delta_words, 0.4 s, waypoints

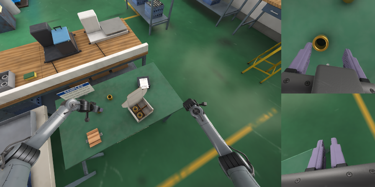R 440 849 287, 52 84 14, 24 1 -97, 16. L -364 850 288, 5 97 24, 97 1 -24, 70. Base. Head 0 63. Camera 1744, 0 89 45, 100 0 0

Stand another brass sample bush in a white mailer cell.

R right 1 near 1 ccw 1 L left 16 down 1 away 5 tipnear 2 cw 2 tipright 1 B500500500 E500500
